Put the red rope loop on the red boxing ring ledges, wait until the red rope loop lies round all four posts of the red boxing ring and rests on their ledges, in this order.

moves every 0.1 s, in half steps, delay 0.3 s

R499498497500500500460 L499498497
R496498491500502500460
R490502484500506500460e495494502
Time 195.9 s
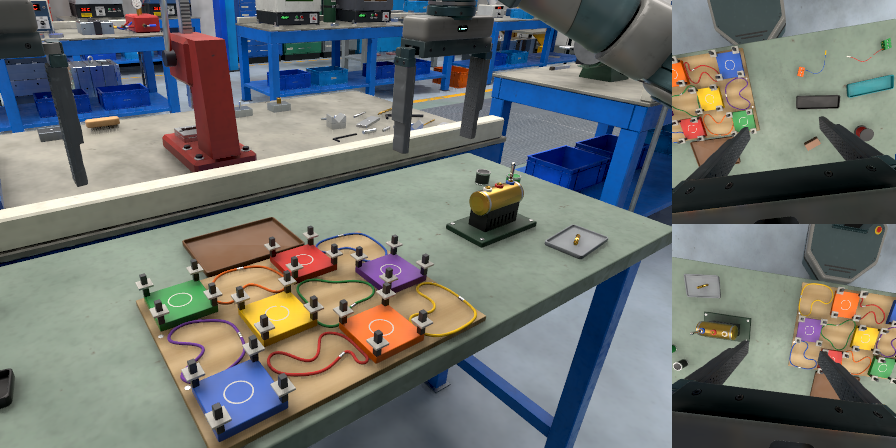C527 R538555424500600500417500444128e611523397 L418550358500600500417500444128e399517282

R476510463500512500460e495486502
R460520442502518501460e492476503 L502498496
R440530419502526501460e483466503 Le502498501
R427544401500532500469e473458504 Le503498504
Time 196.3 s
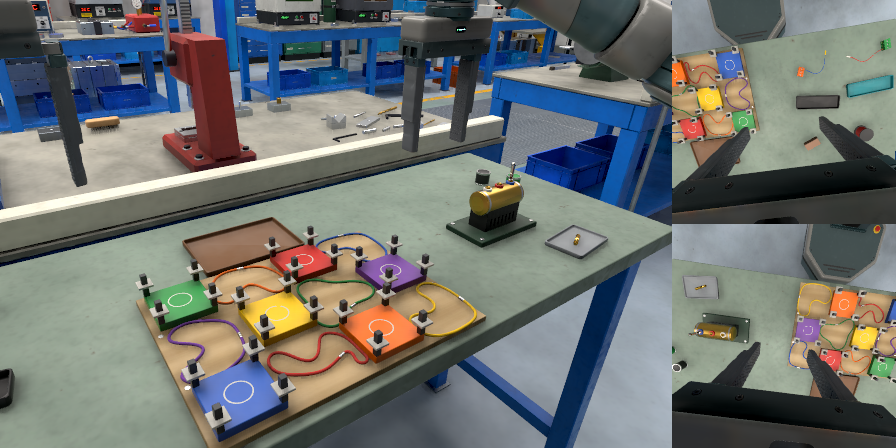C527 R536556422500600500416500446056e610522397 L418550358500600500417500444128e400518283

R419554390500538500500e456472507
R416562386497538501500e442496509
R415568384499540502500
R415572384499540502500
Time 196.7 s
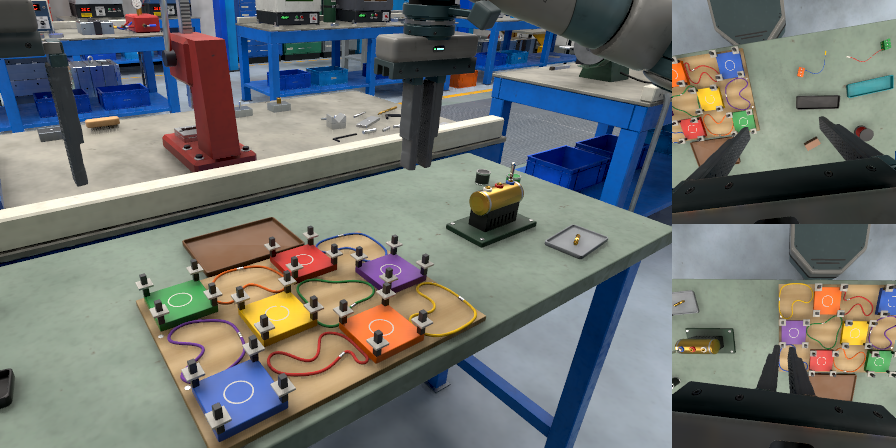C527 R526563408501600501408501461015e607516398 L418550358500600500417500444128e399517282

R415574384499540502500
R415576384499538502500
R420574388499536502500
R426570398499534502500
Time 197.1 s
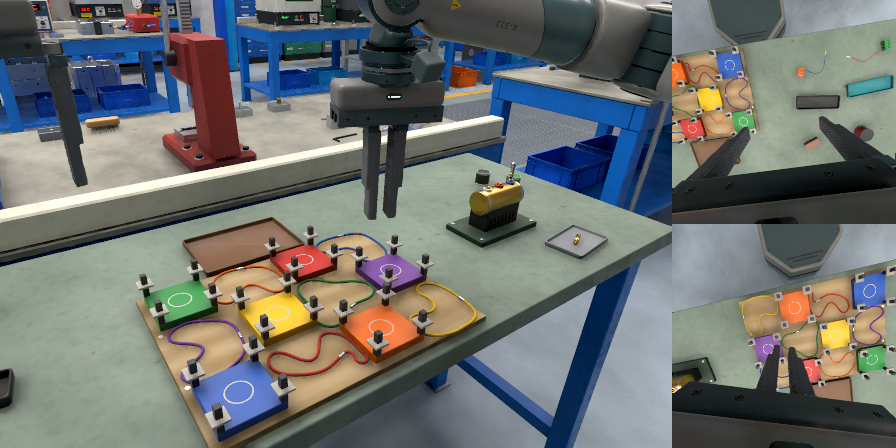C527 R512574390501600501402501482015e595520399 L418550358500600500417500444128e399517282

R441556417499528502500
R456540440499520502500
R476524463499512502500
R488510480
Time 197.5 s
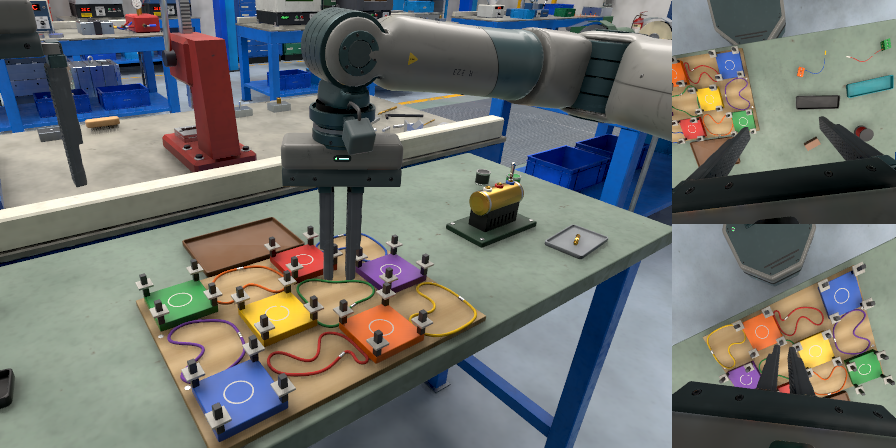C527 R499586373501600501400501502015e579527399 L418550358500600500417500444128e399517282

hold
hold
hold
hold
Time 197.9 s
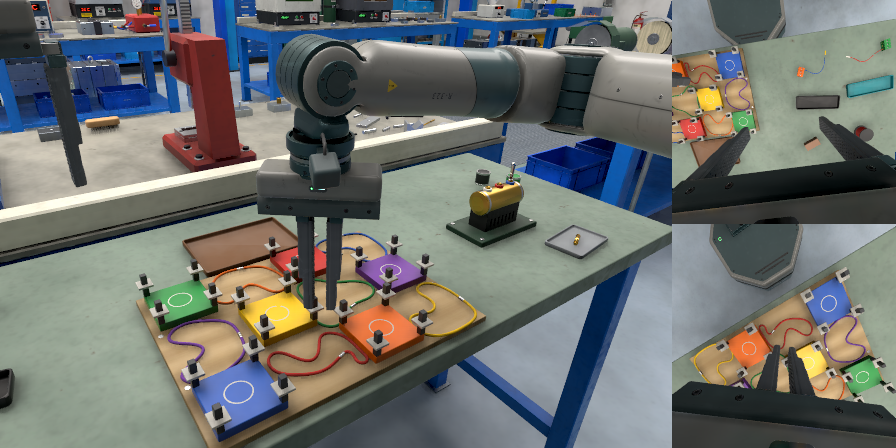C527 R496589369500600501400500507015e575529398 L418550358500600500417500444128e399517282

hold
hold
R504498497
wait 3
R501500498
R503520499e498504499
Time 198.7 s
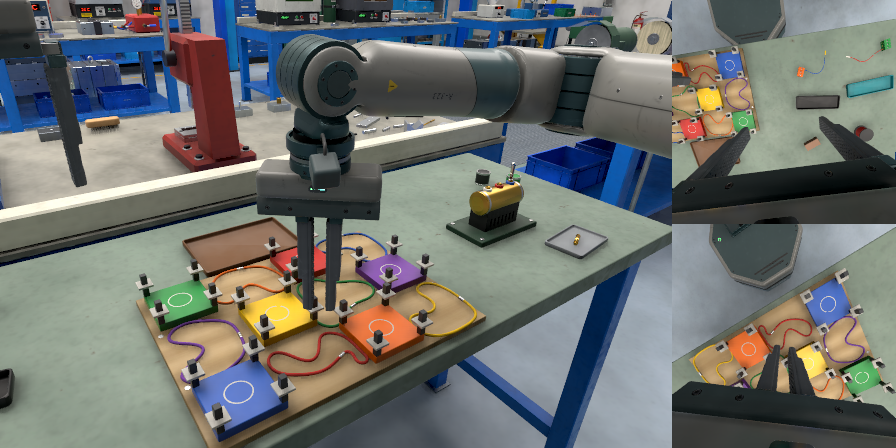C527 R496589369500600500400500507015e575529398 L418550358500600500417500444128e399517282

R503542499e501518498
R502564501
R502572501
R503566499
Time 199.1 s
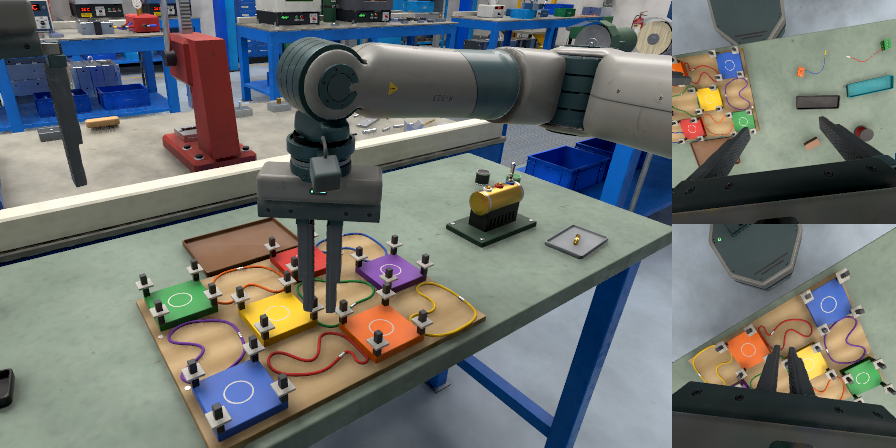C527 R496592369500600500400500507015e575530398 L418550358500600500417500444128e399517282

R503550499
R501532498
hold
hold
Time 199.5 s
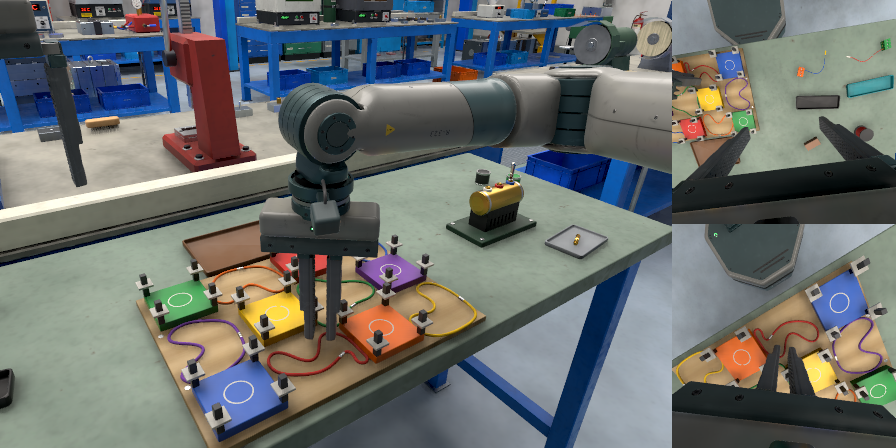C527 R496603369500600500400500507015e576536397 L418550358500600500417500444128e399517282

R501502498
R501502498500500500485
hold
hold
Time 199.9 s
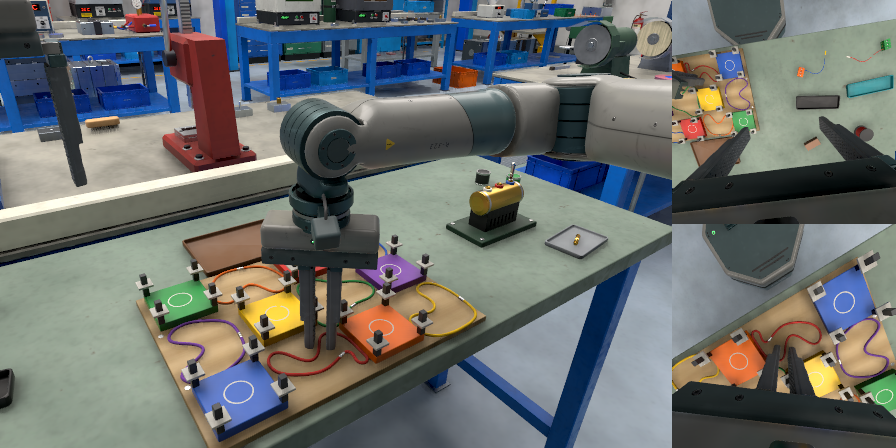C527 R496605369500600500400500507015e576537397 L418550358500600500417500444128e399517282

hold
hold
hold
R502486496
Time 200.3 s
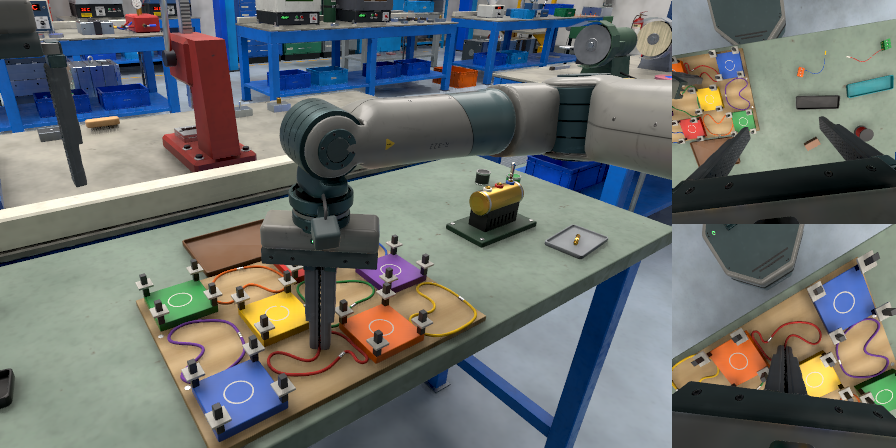C527 R496605369500600500400500507002e576537397 L418550358500600500417500444128e399517282

R503466495
R503434486
R505406473
R502382461
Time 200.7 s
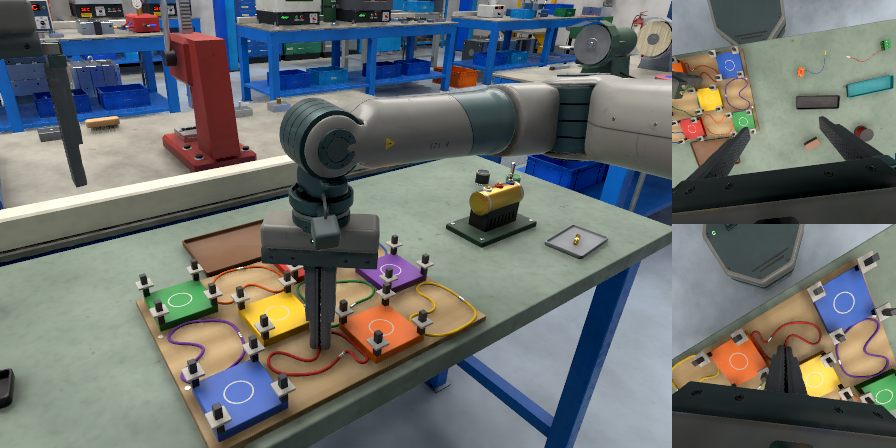C527 R496603369500600500400500507002e576536397 L418550358500600500417500444128e399517282

R504376453
R505394451
R505420453
R505442462
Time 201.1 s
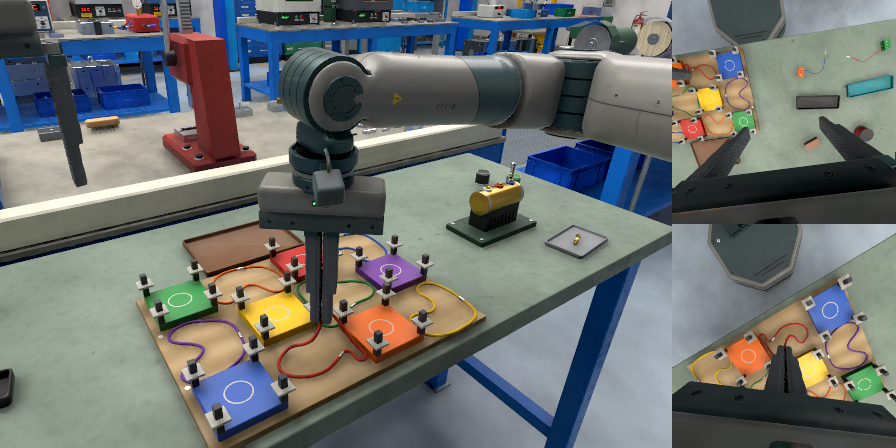C527 R497587364499600501400499507002e574527398 L418550358500600500417500444128e399517282

R504452470
R503456481
R501456489
R503448495e496464498
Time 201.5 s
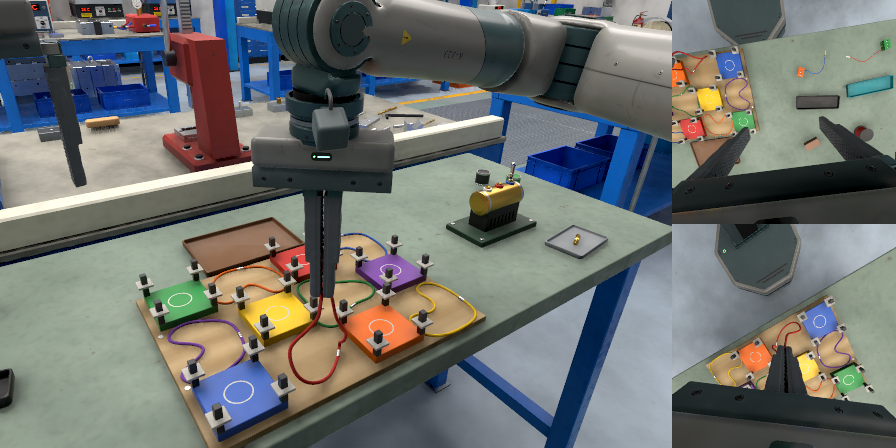C527 R497575357500600500400500507002e570520398 L418550358500600500417500444128e399517282

R502438496e499444497
R501430498e504424496
R501426498e504430496
R502438505500498500500e509446496
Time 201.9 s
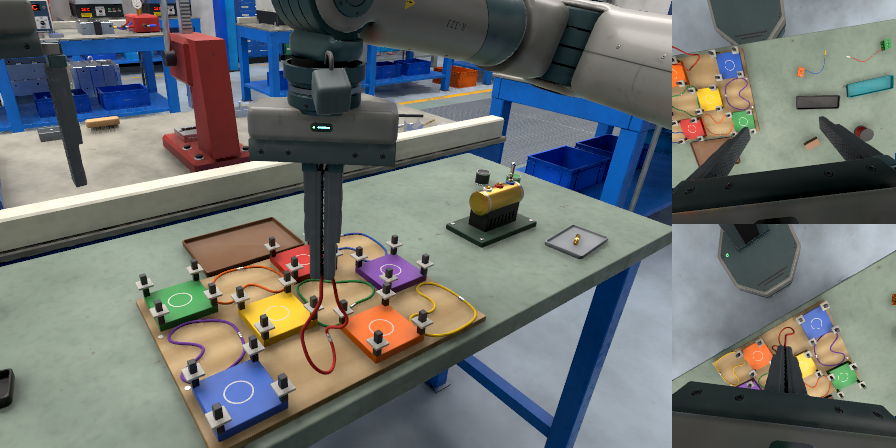C527 R497567356500600500400500507002e569514397 L418550358500600500417500444128e399517282

R504454513500496500500e510472498
R506474532500490500500
R509488549500486500500
R513498572500478500500e541506507
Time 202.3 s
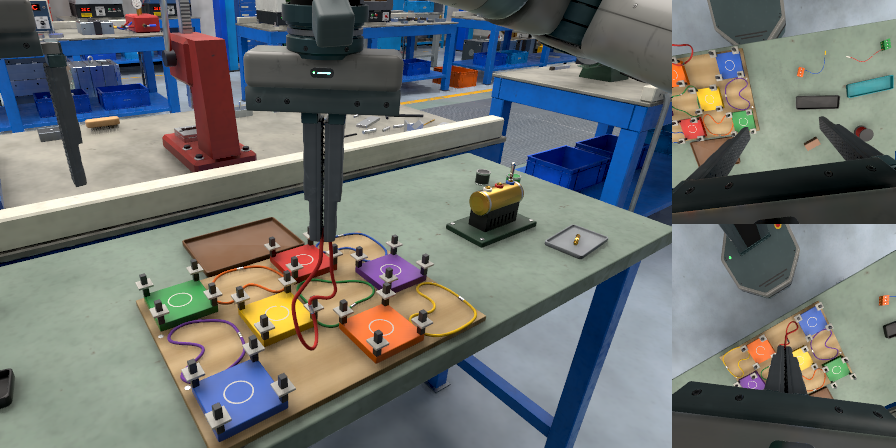C527 R497557357500600500400500506002e571504397 L418550358500600500417500444128e399517282

R516500589500472500500e551492505
R518500607500468500500e554490505
R520500617502464501500
R520500624502462501500
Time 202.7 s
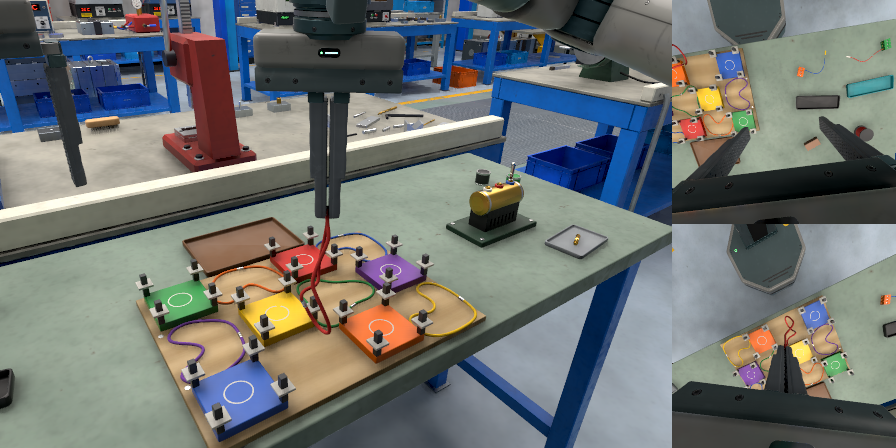C527 R499556367500600500400500495002e576504398 L418550358500600500417500444128e399517282

R521502627502462501500
R521500627503462499500
R521500627503462499500
R520500620504462500500
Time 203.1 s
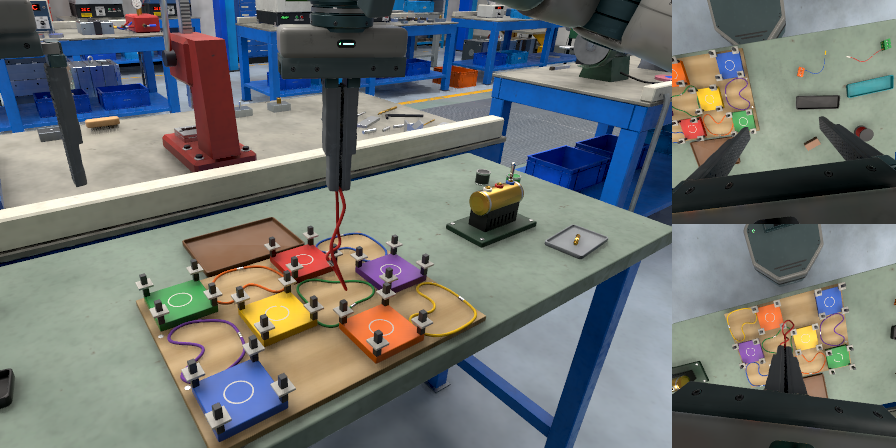C527 R502556387500600499403500475002e585505398 L418550358500600500417500444128e399517282

R518500612502464501500
R515500595502470501500
R512500578502476501500
R509500554503482499500
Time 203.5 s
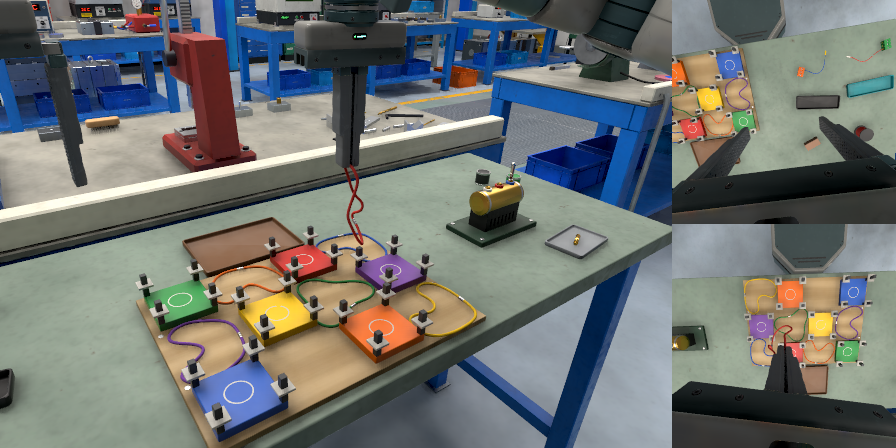C527 R505557407500600499411500455002e588507399 L418550358500600500417500444128e399517282

R505500534503488499500
R503500517
hold
hold
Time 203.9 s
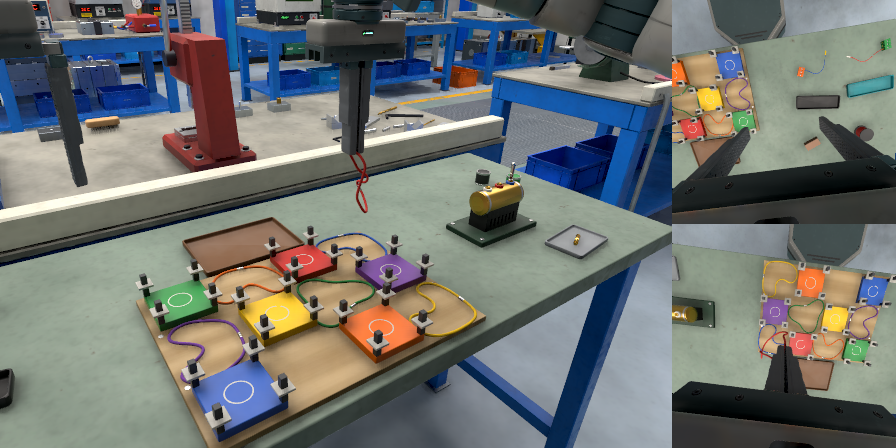C527 R506557418500600499417500445002e588507399 L418550358500600500417500444128e399517282

hold
hold
hold
hold
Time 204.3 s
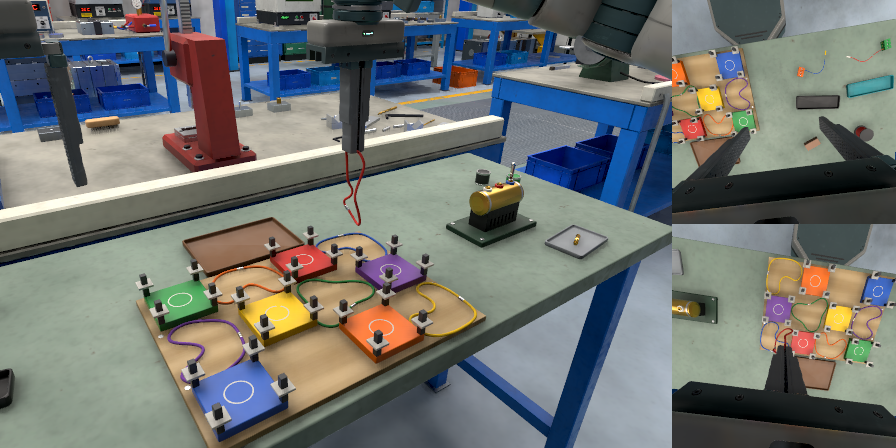C527 R506557419500600500417500444002e587507399 L418550358500600500417500444128e399517282

R500496496
hold
hold
hold
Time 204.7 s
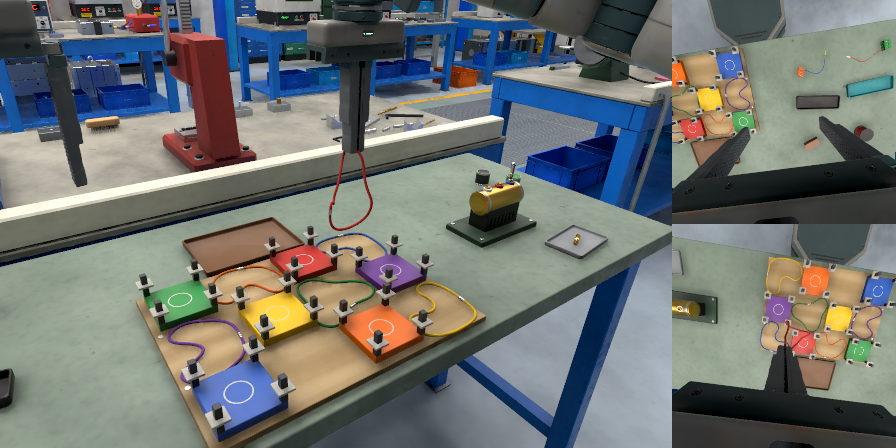C527 R506557419500600500417500444002e587507399 L418550358500600500417500444128e399517282

hold
hold
hold
hold
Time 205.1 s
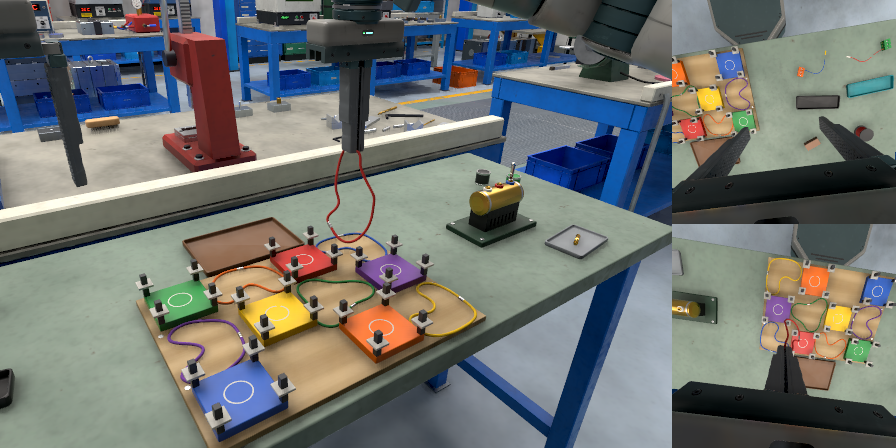C527 R506557419500600500417500444002e587507399 L418550358500600500417500444128e399517282

hold
hold
hold
hold
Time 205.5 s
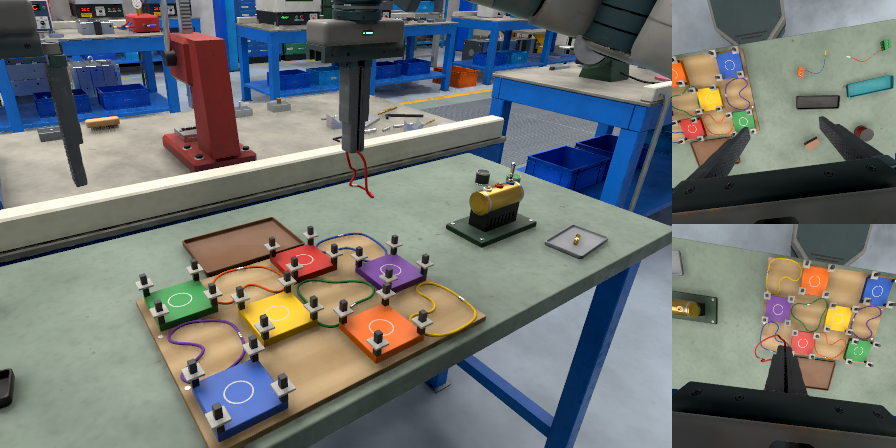C527 R506557419500600500417500444002e587507399 L418550358500600500417500444128e399517282

hold
hold
hold
hold
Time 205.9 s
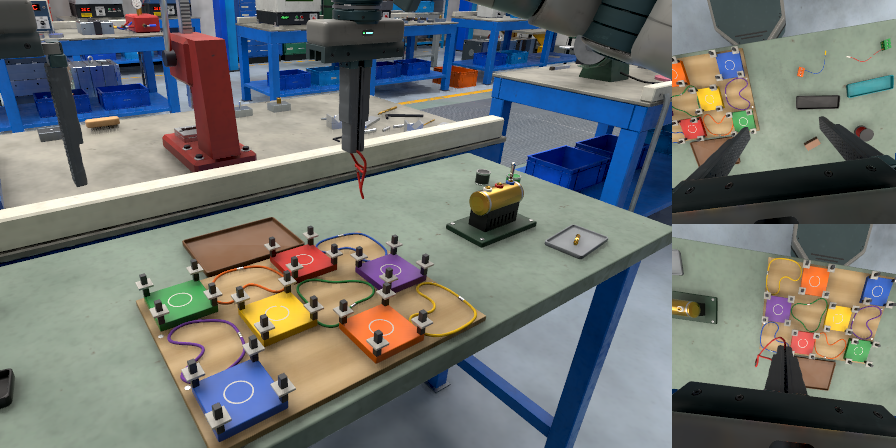C527 R506557419500600500417500444002e587507399 L418550358500600500417500444128e399517282

hold
hold
hold
hold
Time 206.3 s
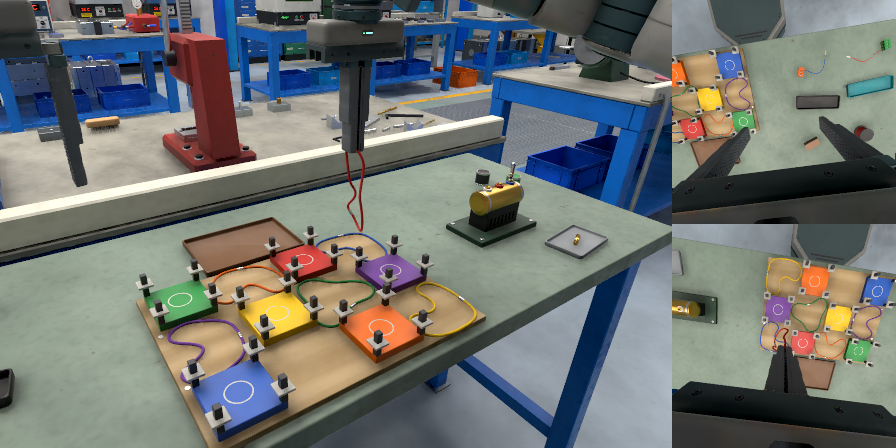C527 R506557419500600500417500444002e587507399 L418550358500600500417500444128e399517282

hold
hold
hold
hold
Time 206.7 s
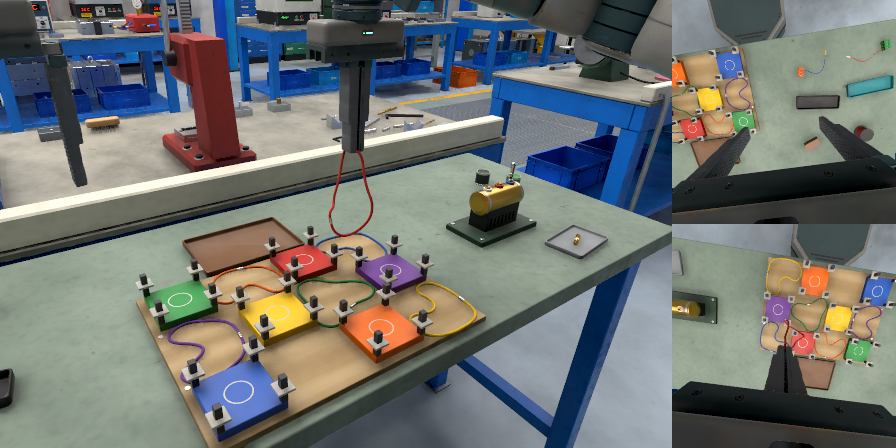C527 R506557419500600500417500444002e587507399 L418550358500600500417500444128e399517282

hold
hold
hold
hold
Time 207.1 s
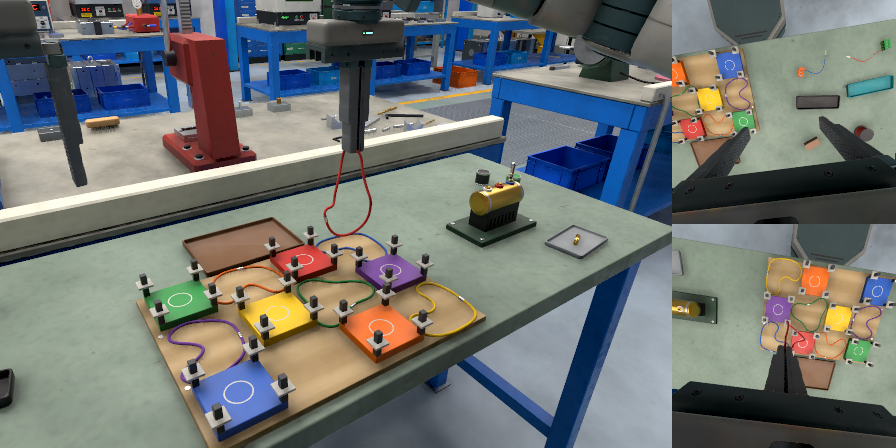C527 R506557419500600500417500444002e587507399 L418550358500600500417500444128e399517282

hold
hold
hold
hold
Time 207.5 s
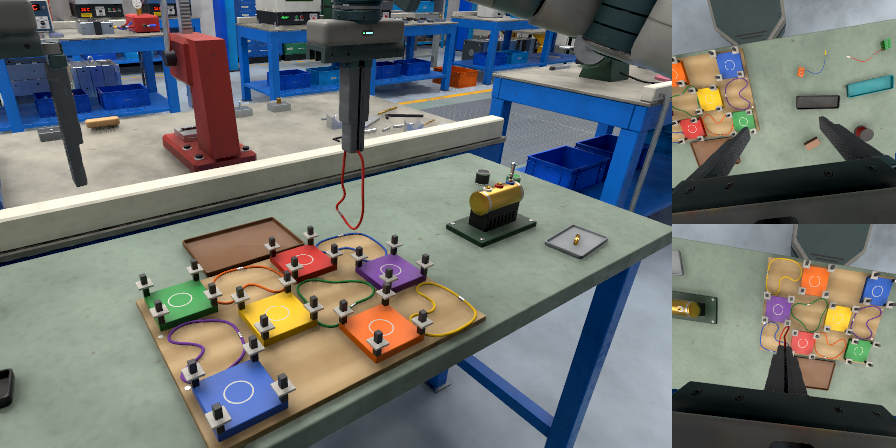C527 R506557419500600500417500444002e587507399 L418550358500600500417500444128e399517282

hold
hold
hold
hold
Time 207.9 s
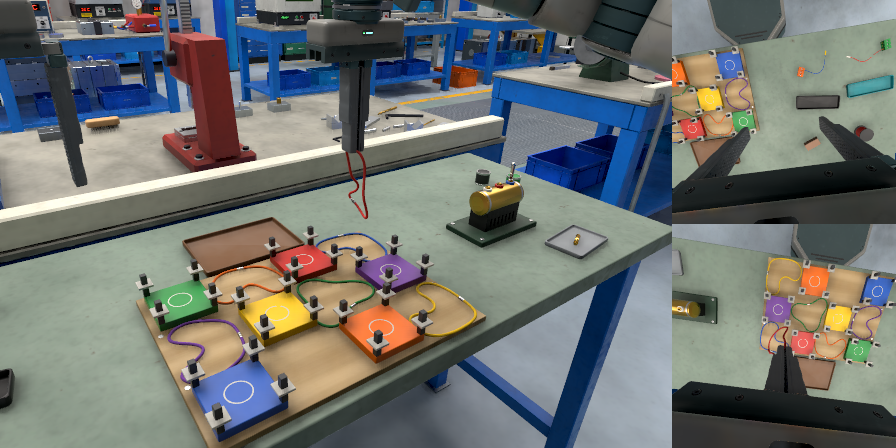C527 R506557419500600500417500444002e587507399 L418550358500600500417500444128e399517282

hold
hold
hold
hold
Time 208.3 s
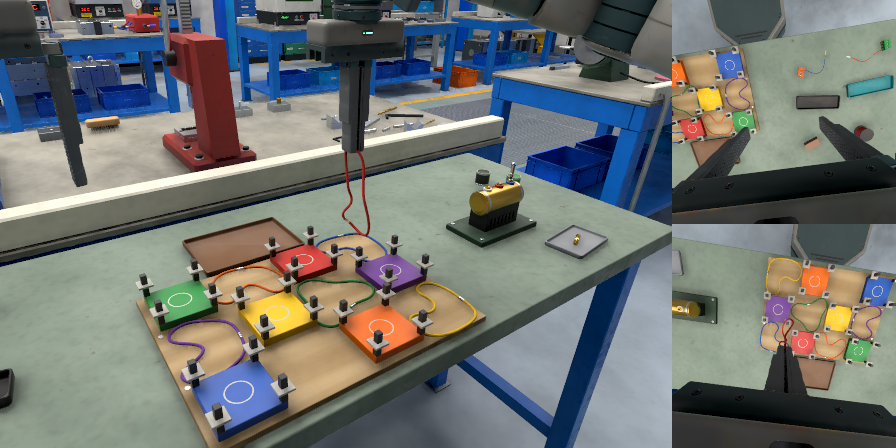C527 R506557419500600500417500444002e587507399 L418550358500600500417500444128e399517282

hold
hold
hold
hold
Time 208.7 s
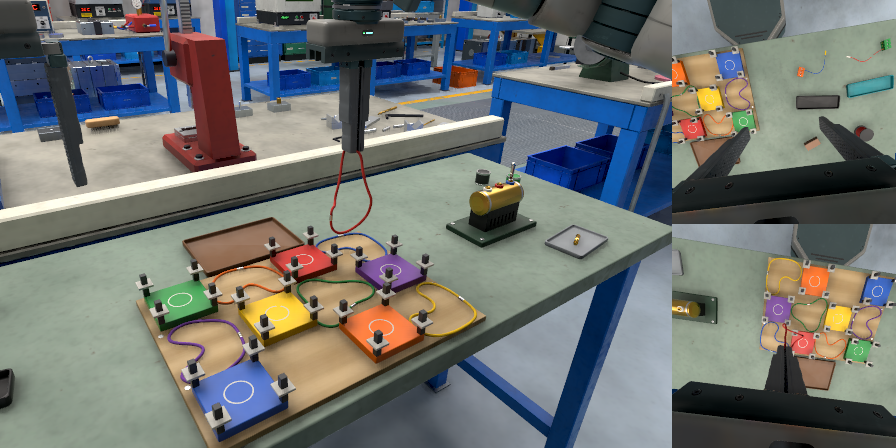C527 R506557419500600500417500444002e587507399 L418550358500600500417500444128e399517282

hold
hold
hold
hold
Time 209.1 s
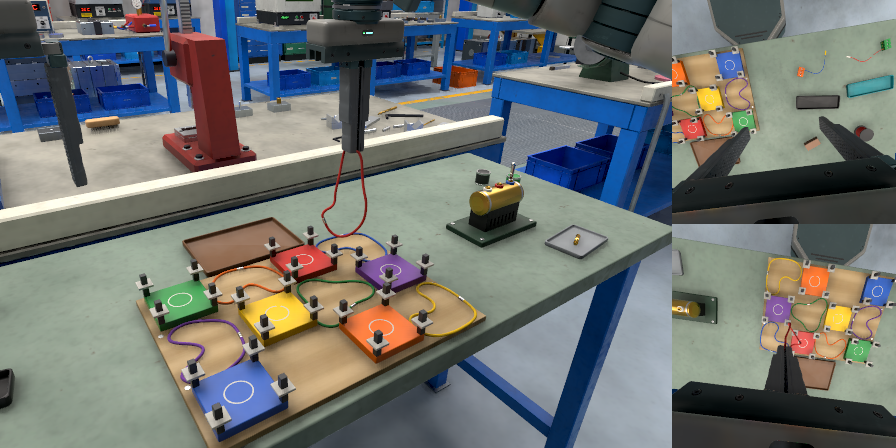C527 R506557419500600500417500444002e587507399 L418550358500600500417500444128e399517282

hold
hold
hold
hold
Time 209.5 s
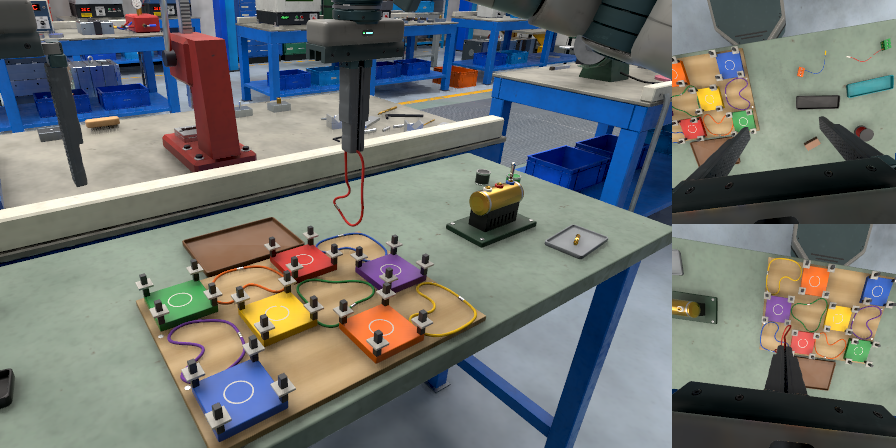C527 R506557419500600500417500444002e587507399 L418550358500600500417500444128e399517282

hold
hold
hold
hold
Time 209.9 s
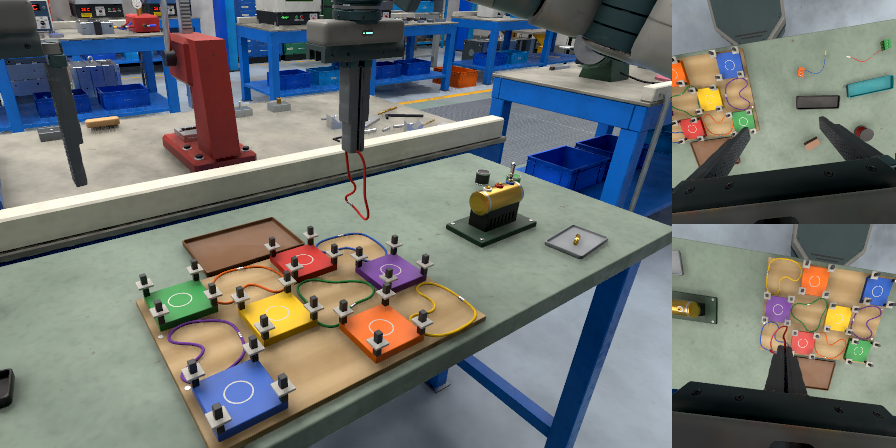C527 R506557419500600500417500444002e587507399 L418550358500600500417500444128e399517282

hold
hold
hold
hold
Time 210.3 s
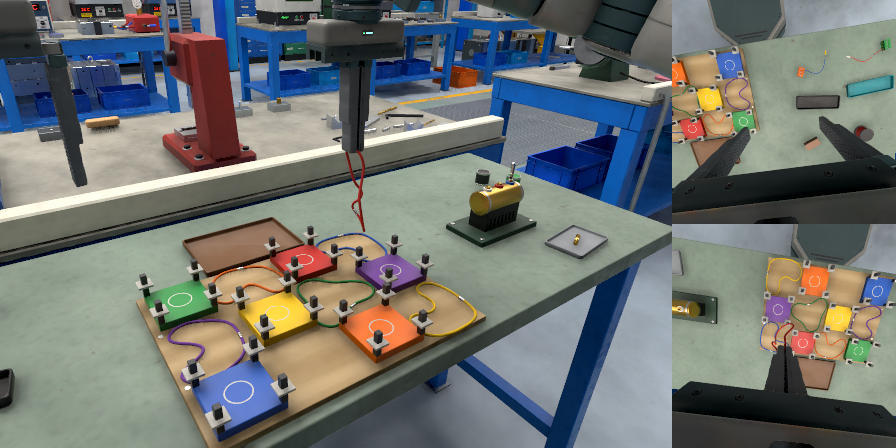C527 R506557419500600500417500444002e587507399 L418550358500600500417500444128e399517282

hold
hold
hold
hold
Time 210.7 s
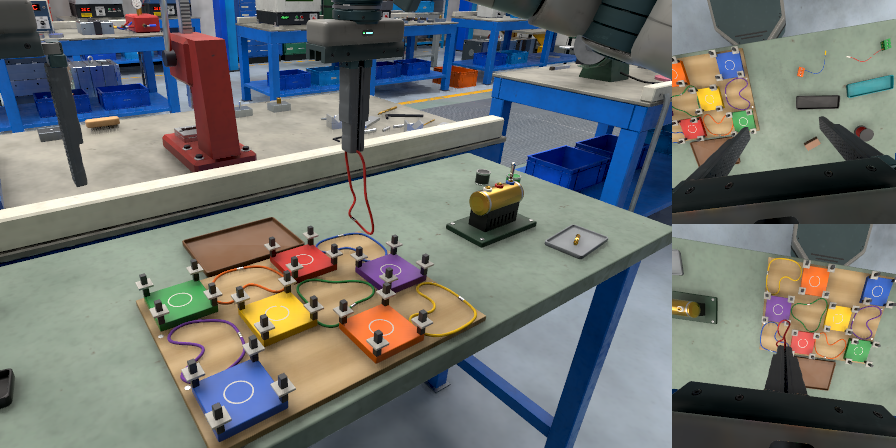C527 R506557419500600500417500444002e587507399 L418550358500600500417500444128e399517282

hold
hold
hold
hold
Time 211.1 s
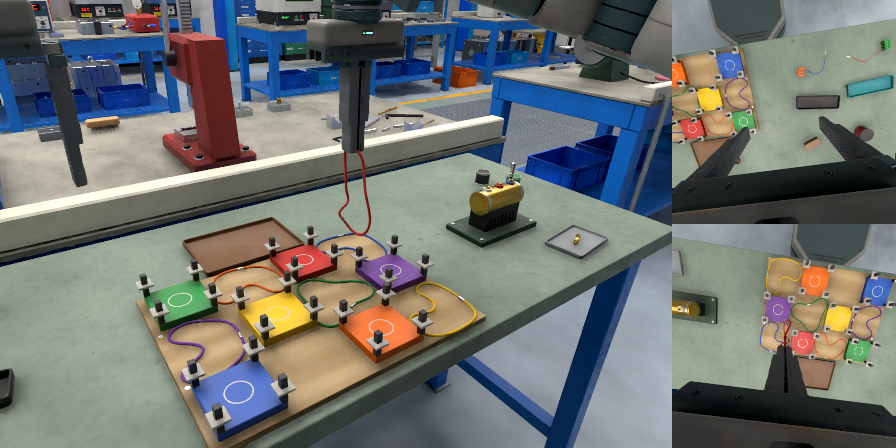C527 R506557419500600500417500444002e587507399 L418550358500600500417500444128e399517282

hold
hold
hold
hold
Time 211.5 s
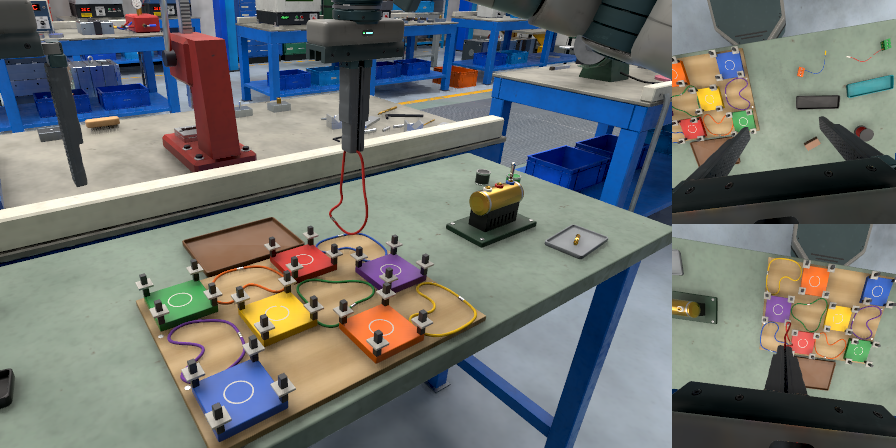C527 R506557419500600500417500444002e587507399 L418550358500600500417500444128e399517282

hold
hold
hold
hold
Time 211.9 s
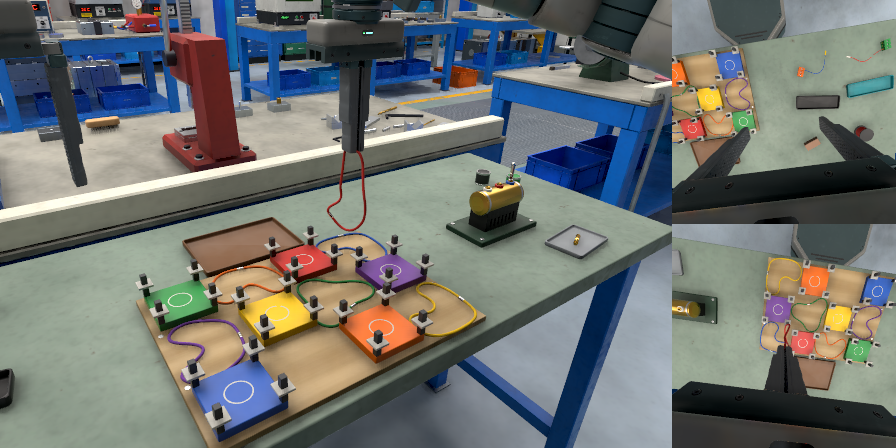C527 R506557419500600500417500444002e587507399 L418550358500600500417500444128e399517282

hold
hold
hold
hold
